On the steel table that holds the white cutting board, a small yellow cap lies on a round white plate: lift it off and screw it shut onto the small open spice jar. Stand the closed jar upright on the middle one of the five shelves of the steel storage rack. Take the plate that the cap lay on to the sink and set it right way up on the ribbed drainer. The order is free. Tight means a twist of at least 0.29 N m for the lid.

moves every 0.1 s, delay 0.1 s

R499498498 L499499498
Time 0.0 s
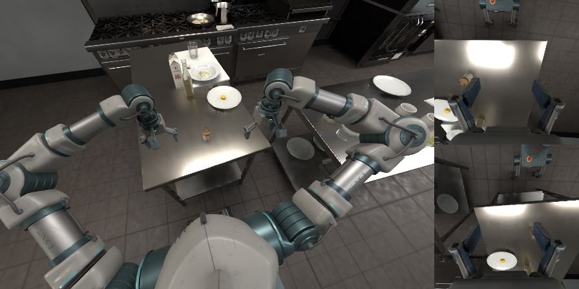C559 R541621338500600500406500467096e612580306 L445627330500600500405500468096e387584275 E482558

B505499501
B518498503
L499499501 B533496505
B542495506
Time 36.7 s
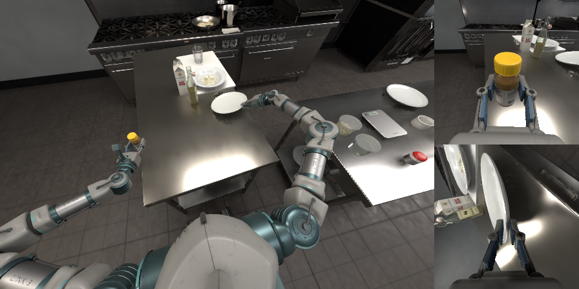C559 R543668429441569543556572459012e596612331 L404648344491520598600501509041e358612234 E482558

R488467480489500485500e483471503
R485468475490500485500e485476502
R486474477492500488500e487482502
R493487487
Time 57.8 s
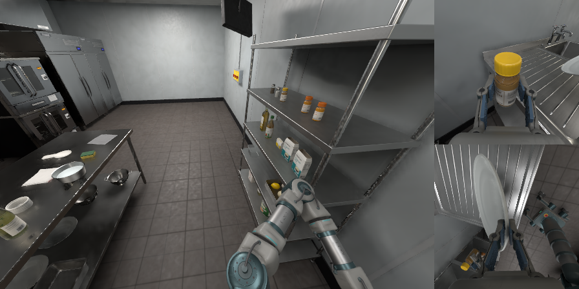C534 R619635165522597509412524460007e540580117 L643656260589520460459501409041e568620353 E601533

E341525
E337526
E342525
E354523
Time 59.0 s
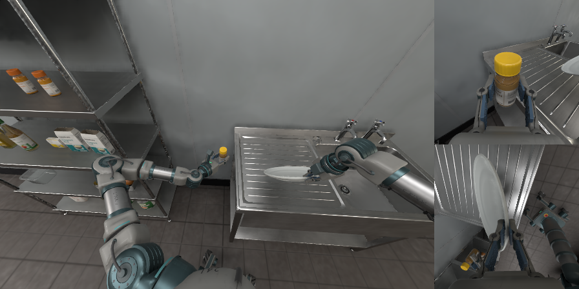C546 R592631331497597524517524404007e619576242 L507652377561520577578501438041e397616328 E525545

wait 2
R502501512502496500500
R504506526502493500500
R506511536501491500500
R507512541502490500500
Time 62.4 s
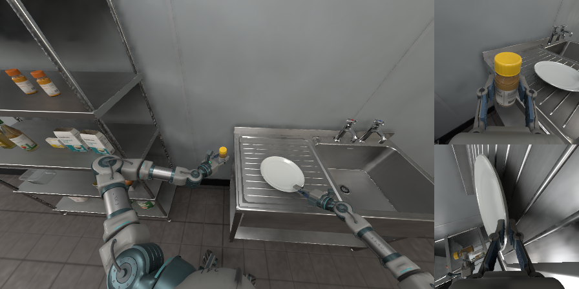C546 R610690350457551575525586456007e636638233 L507652377561520577578501438041e397616328 E525545

R499501499
R498503498
R499496498502500501500
hold
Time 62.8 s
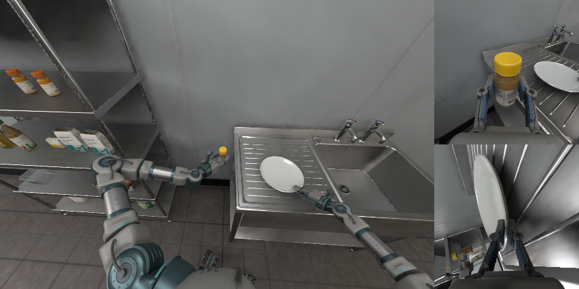C546 R610692350458550576526587458007e636640233 L507652377561520577578501438041e397616328 E525545

hold
hold
R498496499502500502500
hold
R498498499500500500515
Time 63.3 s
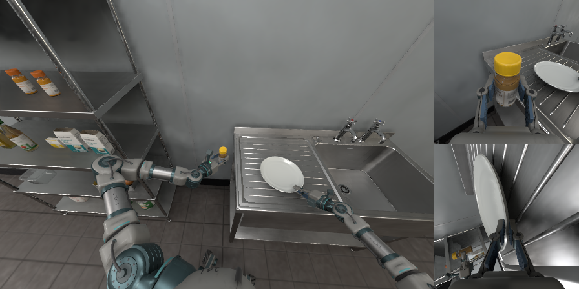C546 R610691350457550575526586457007e636639233 L507652377561520577578501438041e397616328 E525545

R498497499
R497496500
R498497499
R499497499500500501500
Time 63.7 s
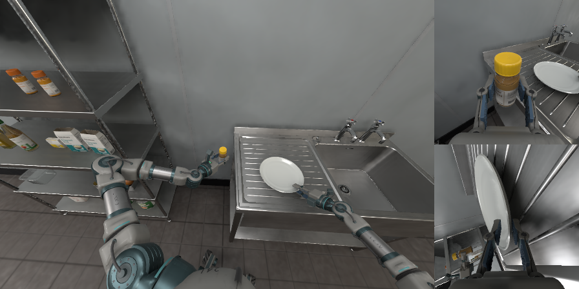C546 R610691351458551575526586456022e636639234 L507652378561520577578501438041e397616328 E525545

R503495492
R508492483
R512490477
R513489476
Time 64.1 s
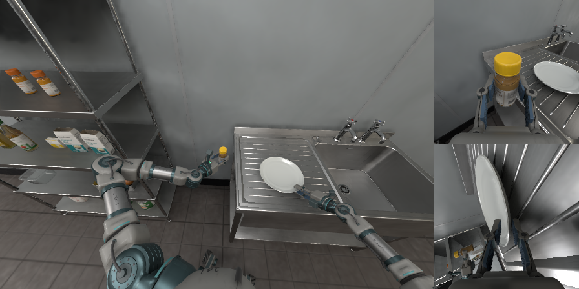C546 R611689347458551575525586456022e637638230 L507652377561520577578501438041e397616328 E525545

R512483477500499500500
R511475479
R511467480
R510464481
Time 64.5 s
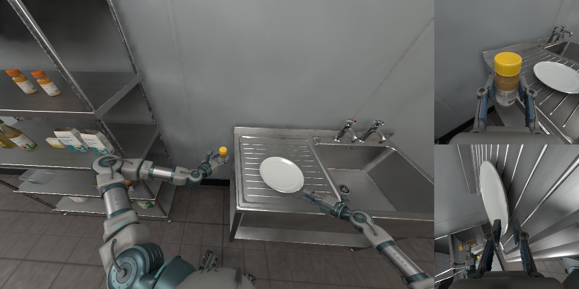C546 R617682338457551575525586456022e639634220 L507652378561520577578501438041e397616329 E525545

R507468484
R505477488
R503487494
hold
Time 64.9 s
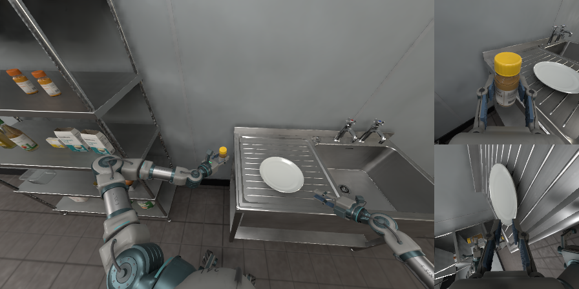C546 R621670332457551575525586456022e640629212 L507652378561520577578501438041e397616329 E525545

hold
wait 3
R499499499
R500500499
R500501500
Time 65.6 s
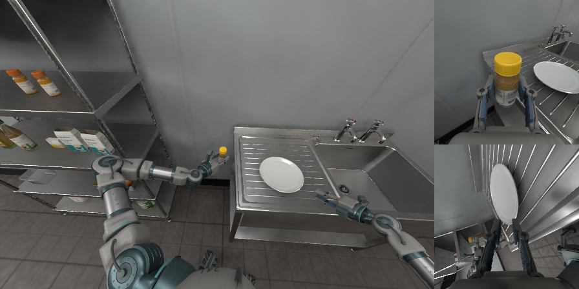C546 R621669331457550575525586456022e640629212 L507652378561520577578501438041e397616329 E525545

hold
hold
hold
B499503504
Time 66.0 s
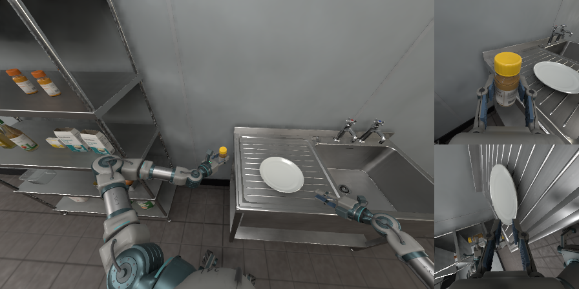C546 R621670331457550575525586456022e640629212 L507652378561520577578501438041e397616329 E525545

B496509514
B492518528
B488528542
B485536553
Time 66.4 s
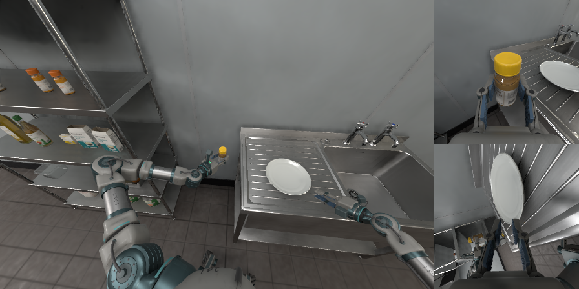C546 R619670332456550575524587456022e637629211 L505652378561521577578502438041e396616331 E525545

B482541562
B480544569
B478545572
B478545572
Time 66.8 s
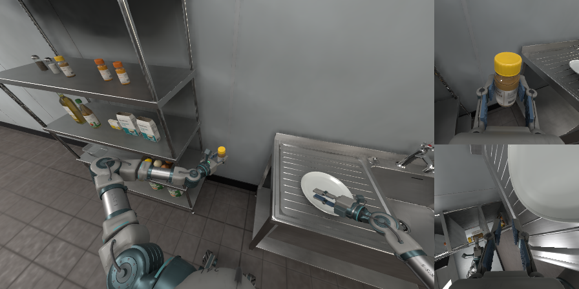C546 R619670332457551575525586456022e641629209 L505652378561520577578500438041e400616330 E525545

B479543570
B481539565
B484534556
B487528544
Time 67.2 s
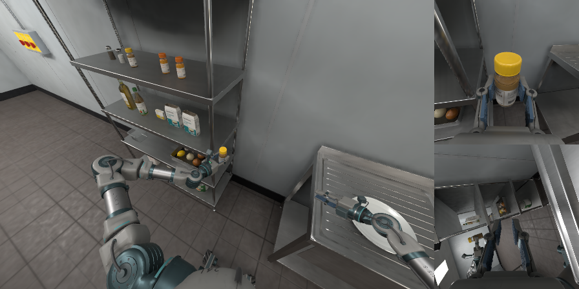C546 R622669331457551575525586456022e644629208 L507652377561520576578500437041e403616330 E525545

B491521532
B495512518
hold
hold
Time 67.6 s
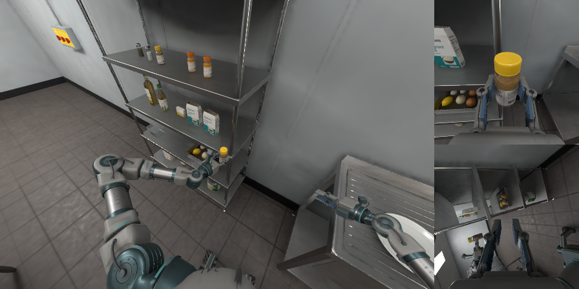C546 R624669331457551575526586456022e644629210 L509652377561520576578500437041e402615328 E525545

hold
R500498498
hold
hold
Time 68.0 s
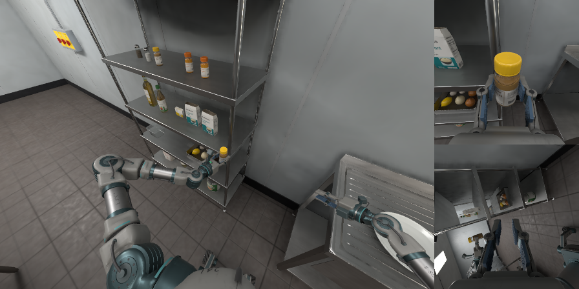C546 R621670331457550575525586456022e640629212 L507652378561520577578501438041e397616329 E525545

hold
hold
hold
hold
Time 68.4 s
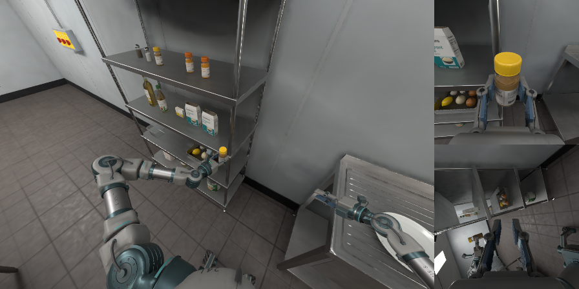C546 R621669331457551575525586456022e640629212 L507652378561520577578501438041e397616329 E525545

L494500512500499500500
L487502526500498500500
L482504537500498500500
L479505542500497500500
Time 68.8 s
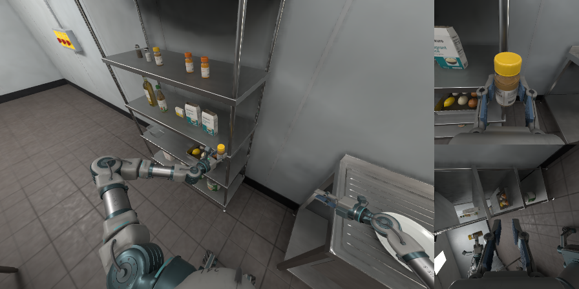C546 R621670331457550575525586456022e640629212 L503653386560521578579501439041e396616328 E525545

L479506545500497499500
L481506545500497499500
L488506545
L497506544500498500500
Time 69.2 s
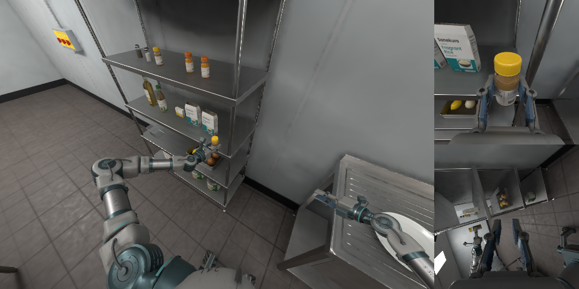C546 R621669331457551575525586456022e640629212 L495657406557520580581500442041e396618328 E525545

L506506541e527500518
L513505538
L519505535500499500500
L522505532
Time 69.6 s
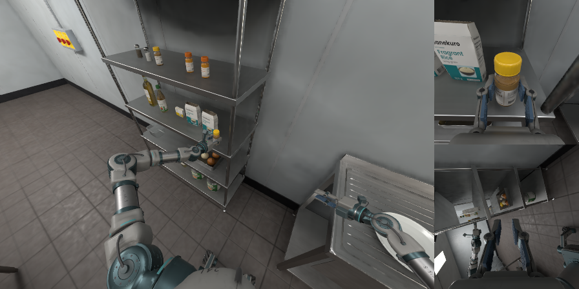C546 R621669331457551575525586456022e640629212 L499660424556521580582500443041e406619334 E525545

L522505529
L519507525
L511511514
L504513504
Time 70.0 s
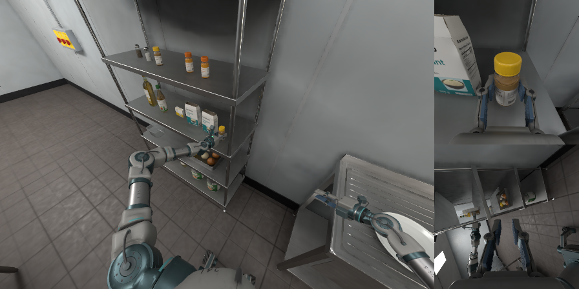C546 R621669331457551575525586456022e640629211 L507664436555521581582500443041e420624341 E525545

L500507499
hold
hold
L500499498
hold
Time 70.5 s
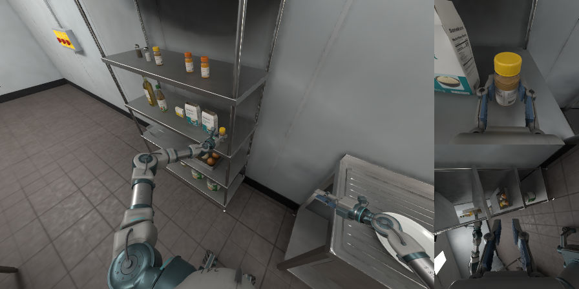C546 R621669331457550575525586456022e640629211 L508667437555521581583500444041e422627341 E525545

L499501499
L499502499
L499503499
L499503499
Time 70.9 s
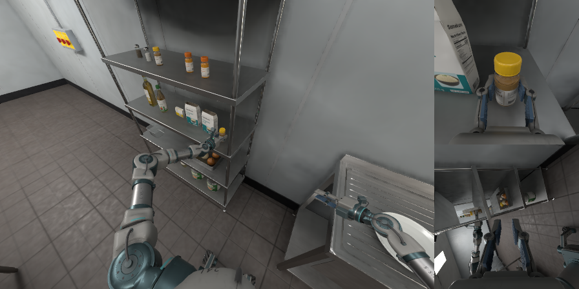C546 R621669331457550575525586456022e640629211 L508669437555521581582500443041e422628341 E525545

L499503499
L500503498
L500504498
L499498499500500500500
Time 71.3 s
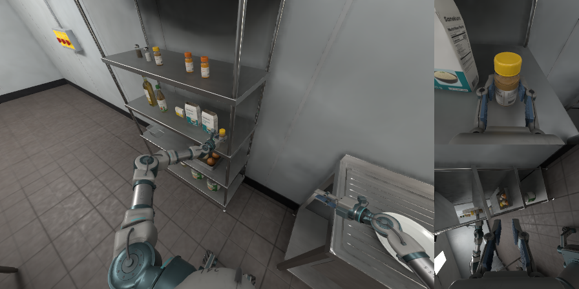C546 R621669331457550575525586456022e640629211 L508670437555520581583500444041e422630341 E525545

hold
hold
hold
hold
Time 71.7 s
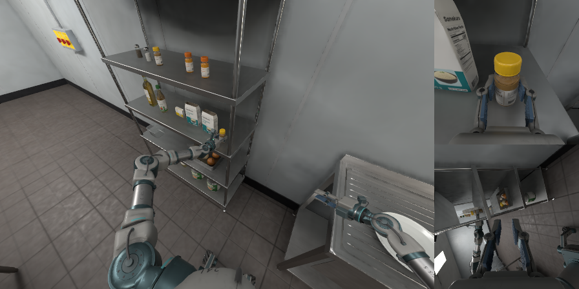C546 R621669331457550575525586456022e640629212 L508670437555520581583500444041e422630341 E525545

hold
L499498499500500500526
L498498499
hold
hold
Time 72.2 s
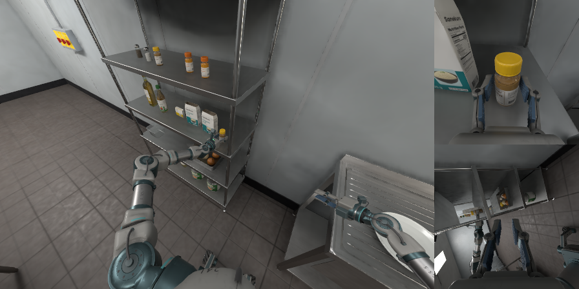C546 R621669331457550575525586456022e640629212 L508670437555520581583500444061e422630341 E525545

hold
L495498493
L489496484
L484494478
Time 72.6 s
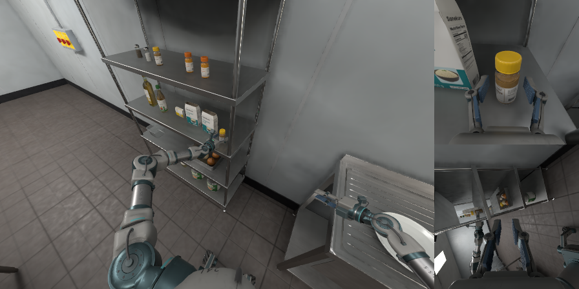C546 R621669331457550575525586456022e640629211 L506670435555520581583500444068e421630341 E525545

L482494475
L481493473
L481493472
L479491470499500500500
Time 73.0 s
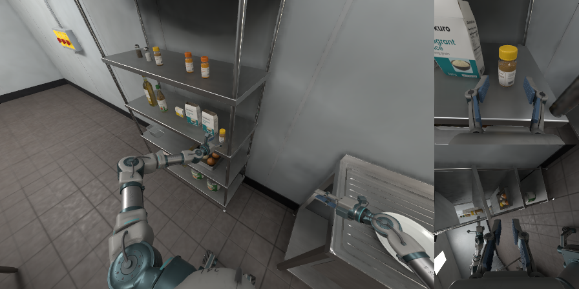C546 R621669331457550575525586456022e640629212 L499668424555520581583500444068e410627336 E525545

L476489466
L475488464
L477488465
L481490472
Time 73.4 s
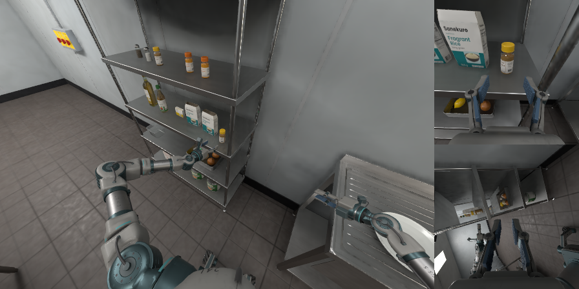C546 R621669331457550575525586456022e640629212 L489664410555521581583500444068e396624328 E525545

L486493479
L491495487
hold
hold
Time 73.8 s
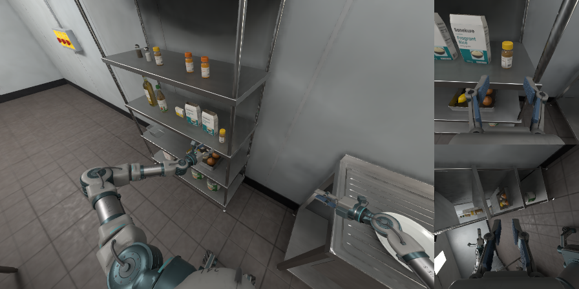C546 R621669331457550575525586456022e640629212 L484662402555521581583500444068e388624321 E525545

hold
hold
hold
hold
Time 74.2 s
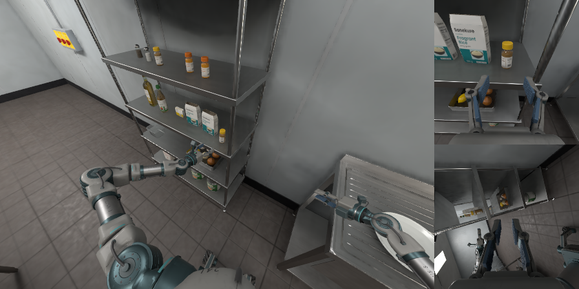C546 R621669331457551575525586456022e640629212 L484662402555521581583500444068e388624321 E525545

L499498499
hold
hold
hold
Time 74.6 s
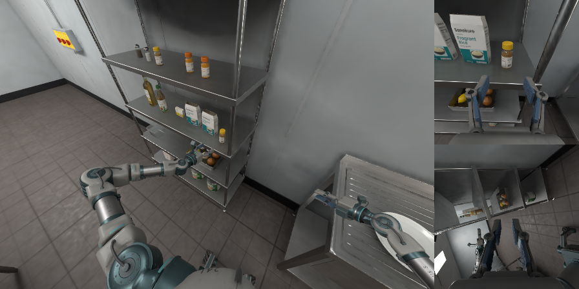C546 R621669331457551575525586456022e640629212 L484662402555521581583500444068e387624320 E525545

done
